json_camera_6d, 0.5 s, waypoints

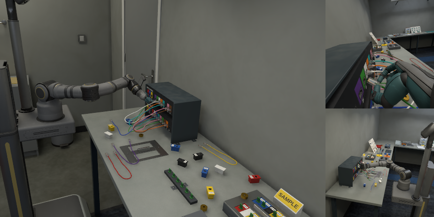R -57 -32 1546, 75 60 30, 9 36 -93, 3, tips 15 28 90, 16 47 92, 5 38 52. Base. Camera 706, 5 -93 -36
{"arm": {"position": [-0.057, -0.032, 1.546], "rotation": [0.660, -0.720, -0.214, 0.086, 0.356, -0.931], "gripper": 0.003, "thumb": [0.015, 0.028, 0.090], "index": [0.016, 0.047, 0.092], "middle": [0.005, 0.038, 0.052]}, "base": [0.000, 0.000, 0.000]}

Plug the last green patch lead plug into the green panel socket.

{"arm": {"position": [-0.052, -0.032, 1.549], "rotation": [0.740, -0.653, -0.161, 0.110, 0.354, -0.929], "gripper": 0.000, "thumb": [0.017, 0.035, 0.087], "index": [0.017, 0.040, 0.088], "middle": [0.005, 0.038, 0.052]}, "base": [0.000, 0.000, 0.000]}
